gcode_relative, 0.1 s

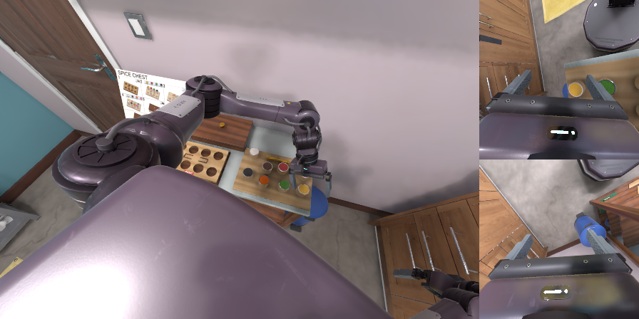R 395 -430 103, 0 0 -100, 0 100 0, 110. L 439 -19 160, -23 -53 -82, -13 85 -51, 110. Base. Head 40 58. Camera 108 43 726, 40 34 -85, 64 -77 0

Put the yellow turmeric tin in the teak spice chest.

T2 G91 G1 X1.5 Y-5.0 Z-0.3 A2.5 B-1.5 C-2.0 S110.0
